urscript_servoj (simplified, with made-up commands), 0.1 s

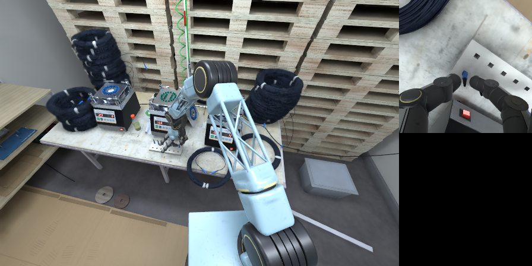R joints -16 59 15 90 -24 34 -63, 709 323 65, 0 0 -100, -29 96 0, 12, tips 0 -19 176, 30 119 162, 0 16 178, -30 124 157. Torso joints 586. Base. Head -2 50. Camera 18 201 989, 65 -2 -76, -4 -100 0
servoj([-0.2786, 1.0301, 0.2658, 1.5750, -0.4107, 0.5970, -1.1053])
rq_move(234)
set_thumb([0.000, -0.019, 0.176])
set_index([0.030, 0.119, 0.162])
set_middle([0.000, 0.016, 0.178])
set_ring([-0.030, 0.124, 0.157])
set_torso([0.586])
set_base([0.000, 0.000, 0.0000])
set_head([-0.0365, 0.8649])

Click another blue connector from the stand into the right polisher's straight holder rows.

rq_move(251)
set_thumb([0.000, -0.013, 0.176])
set_index([0.030, 0.124, 0.156])
set_middle([0.000, 0.012, 0.178])
set_ring([-0.030, 0.125, 0.157])
set_base([0.000, 0.000, -0.0003])
